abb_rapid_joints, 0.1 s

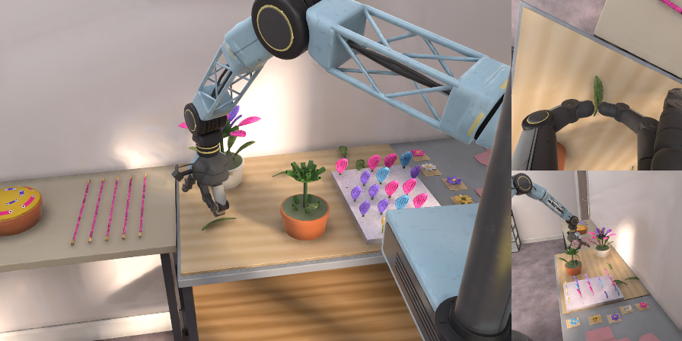R joints -44 71 -11 67 16 43 4, 716 510 69, 1 1 -100, 91 40 1, 5, tips 0 -16 158, 30 121 160, 0 13 160, -30 124 157. Torso joints 666. Camera -433 467 864, 86 -6 -51, -9 -100 -3
MoveAbsJ [-43.9,70.6,-11.5,67.4,16.2,42.7,4.3], vmax, fine, tool0;
g_MoveTo 5.4;
Set_thumb [0.0,-15.9,158.1];
Set_index [30.3,120.9,160.4];
Set_middle [0.0,12.8,159.9];
Set_ring [-30.3,124.3,157.3];
Set_torso [665.7];

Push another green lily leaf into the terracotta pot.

MoveAbsJ [-44.2,71.2,-11.8,66.8,16.1,43.5,5.0], vmax, fine, tool0;
g_MoveTo 0.2;
Set_thumb [0.0,-11.9,158.1];
Set_index [30.3,125.0,156.4];
Set_middle [0.0,7.8,160.0];
Set_ring [-30.3,124.5,157.6];
